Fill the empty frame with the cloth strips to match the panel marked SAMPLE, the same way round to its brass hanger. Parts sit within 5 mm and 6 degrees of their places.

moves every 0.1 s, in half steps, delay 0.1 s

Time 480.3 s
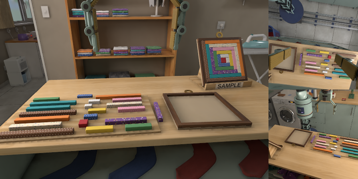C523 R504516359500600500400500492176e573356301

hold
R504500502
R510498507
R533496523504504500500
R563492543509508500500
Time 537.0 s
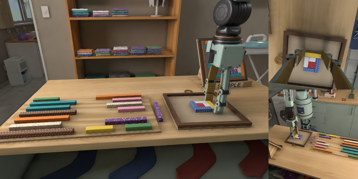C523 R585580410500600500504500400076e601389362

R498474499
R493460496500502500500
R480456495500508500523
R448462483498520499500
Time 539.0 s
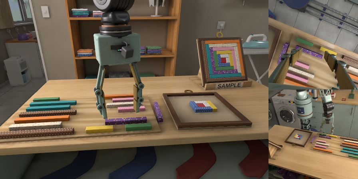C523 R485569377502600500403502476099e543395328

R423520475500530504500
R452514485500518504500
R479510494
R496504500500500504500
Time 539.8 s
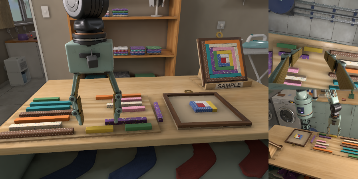C523 R473573373500600500400500491099e536401325

R502518501
R500528500500502500500
R500528500
R500522500
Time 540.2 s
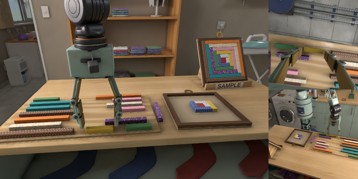C523 R474578373500600500400500492099e534404327

R500516500
R500508500
R500504500500500500481
hold
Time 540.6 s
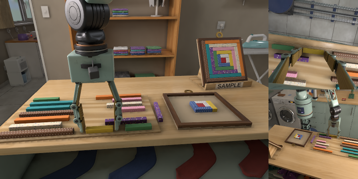C523 R474580373500600500400500492099e534405327

hold
hold
hold
hold
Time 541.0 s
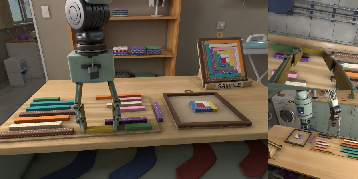C523 R474580373500600500400500492088e534405327

R500498500
R500488500
R502474501
R507460504
R518454509
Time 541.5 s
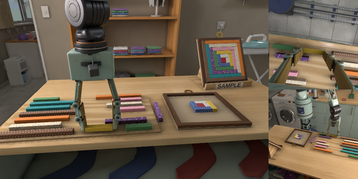C523 R474576374500600500400500492088e536402326

R546460523
R577468539
R598482549
R605490553498502499500
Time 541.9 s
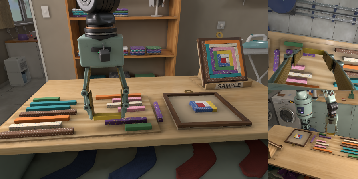C523 R486568380500600500400500491088e546394330

R607496554
R607498554
R605500555502502496500
R606502556
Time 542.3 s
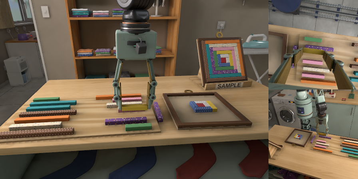C523 R509567391499600500400499492088e560389339

R607500554
R607500554501502498500
R605500555
R605500553
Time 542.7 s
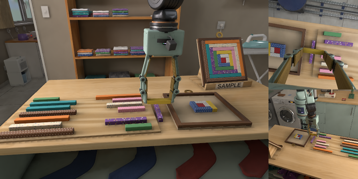C523 R532568403498600500400498494088e574387347

R605502553500502496500
R606504556
R606510556
R603514554
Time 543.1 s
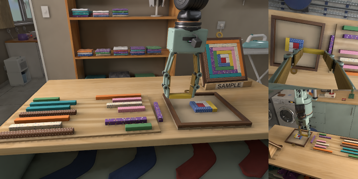C523 R555568414499600499400499495088e588387356

R588518547504502497500
R569520537
R543516522
R520512510
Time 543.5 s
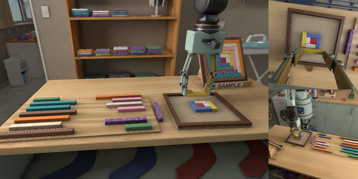C523 R572572423499600499400499495088e598390362

hold
hold
hold
hold
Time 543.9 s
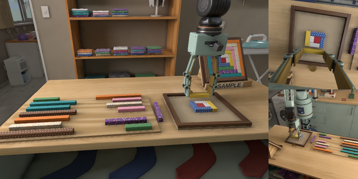C523 R573573424500600500400500495088e597390362

R500510500
R501518498
R499524497
R500524496
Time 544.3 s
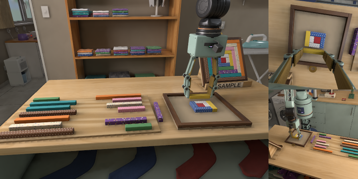C523 R574576424500600500400500495088e596392364

R500520496
R501516498
R501508498
R501506498500500500510
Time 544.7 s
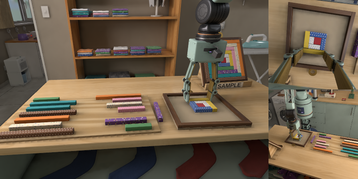C523 R573579423500600500400500495088e596394365

R499502497500500500507
hold
hold
hold
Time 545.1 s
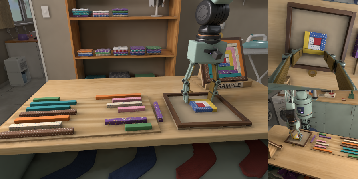C523 R573580422500600500400500495095e596395365

hold
R502488501
R500474500
R494462495
R481460488498500499504
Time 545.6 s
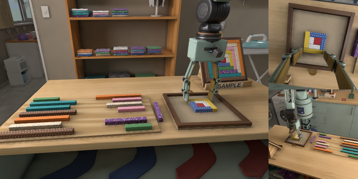C523 R573576422500600501400500495095e596391363

R452462467
R420470444500498500500
R398482431
R391490427
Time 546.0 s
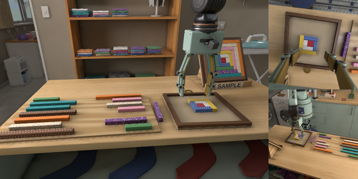C523 R561569414500600501400500495099e587385353

R390498425497498501500
R391500423497496501500
R390502425
R388506424
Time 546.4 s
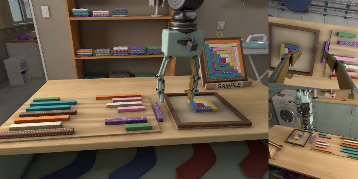C523 R538568398501600501400501493099e571385343

R388508424496498503500
R392512426
R408516438498498504500
R427516450498498504500
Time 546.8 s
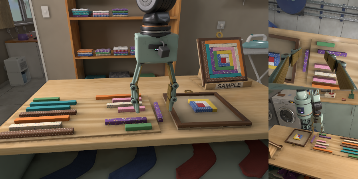C523 R514570382502600501400502492099e556388333

R454512470
R479508487
R496506498
hold
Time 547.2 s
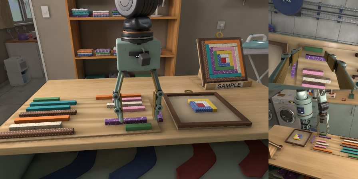C523 R506572376501600501400501492099e552389331

hold
R500500500
R500502500
R500510500
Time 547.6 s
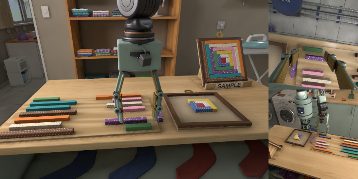C523 R506573376500600500400500492099e552389331

R500518500
R500526500
R502526501
R502522501
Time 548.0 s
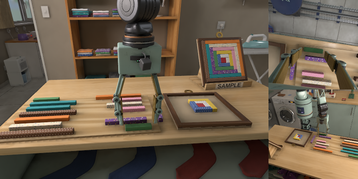C523 R506577376500600500400500492099e550393333

R500514500
R498510499
R500506500500500500481
hold
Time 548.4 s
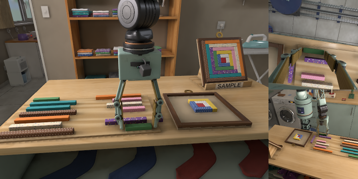C523 R506580376500600500400500492099e549394334

hold
hold
R500498500
R500486500
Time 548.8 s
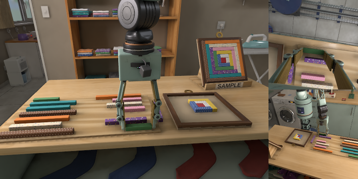C523 R506580376500600500400500492088e550394334

R500472500500498500490
R504460502500496500500
R512456508500490500500
R532460521498474499500
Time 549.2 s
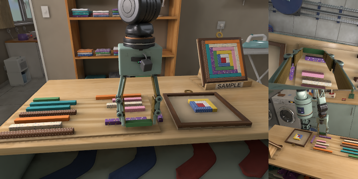C523 R507574377500600500401500489088e553389332

R552470535498458499500
R563480547498446499500
R568490548500442500500
R570498548501440498500
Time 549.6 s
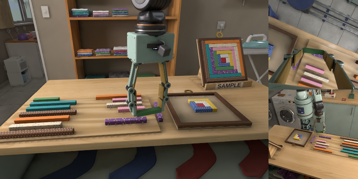C523 R518568385499600499410499457088e563385337

R572500549501440498500
R570498548501440498500
R571500547501440498500
R571502547503442499500
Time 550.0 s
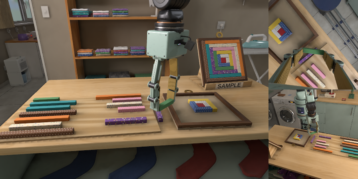C523 R533567395499600499438498421088e573384344

R570506548503442499500
R570510548504440497500
R568514547502442496500
R558518540501450498500
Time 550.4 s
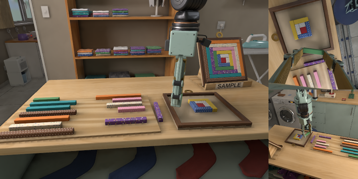C523 R548569405499600499479499402088e582386351

R546520532501460498500
R529516519503476499500
R513510509504490497500
hold
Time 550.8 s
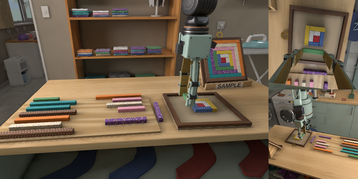C523 R557573411499600499504499400088e586388356

hold
hold
R500508500
R503518499
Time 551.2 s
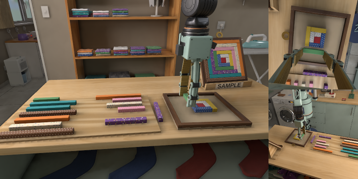C523 R557573411500600500504500400088e585389356

R504524500
R504524500
R502522501
R502516501
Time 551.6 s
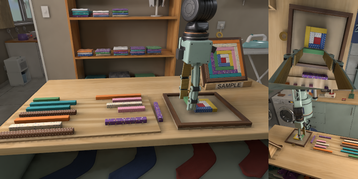C523 R558578411500600500504500400088e585392358

R503508499
R503504499500500500510
R502502501500500500508
hold
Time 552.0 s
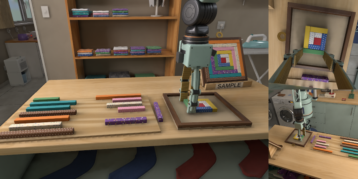C523 R558580411500600500504500400088e585393359

R500500500
hold
hold
hold
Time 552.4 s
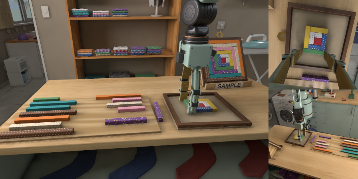C523 R558580411500600500504500400096e585393359

hold
R500488500
R498474499
R493462501500502500500
R479458503500506500523
R441464506500516500500
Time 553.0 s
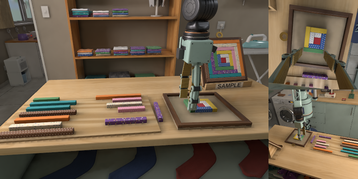C523 R557574411500600500503500400096e585388355

R402472507500528500500
R376484511500534500500
R369492512500536500500
R367498511499538502500
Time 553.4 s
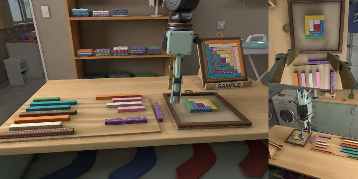C523 R536568413501600500482500402119e572392351

R365500511501538503500
R367500511501536503500
R364502512503536504500
R366504513503536504500
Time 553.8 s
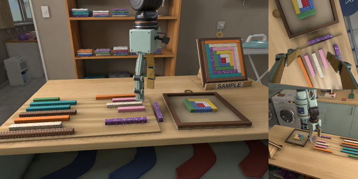C523 R507568416502600499455500411119e557403349

R365502511503536504500
R366502513502538505500
R365502515502538505500
R366504513503536504500
